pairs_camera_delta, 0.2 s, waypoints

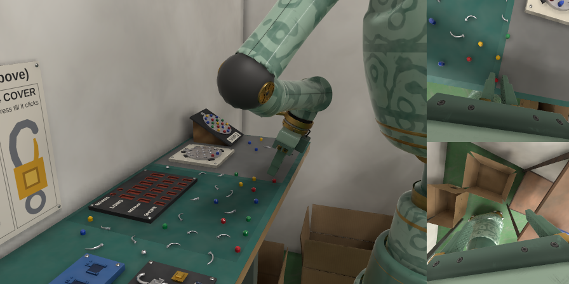R 648 -170 1250, 1 95 31, 97 -8 21, 110. L 151 68 923, -34 84 43, 39 -29 87, 13. Base. Camera 392, -1 -95 -31

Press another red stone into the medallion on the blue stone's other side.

R: position x=+0 y=+0 z=+0 | L: position x=-1 y=+5 z=+2 grip=+4 | base forward=+0 left=+0 turn_left=+0.0
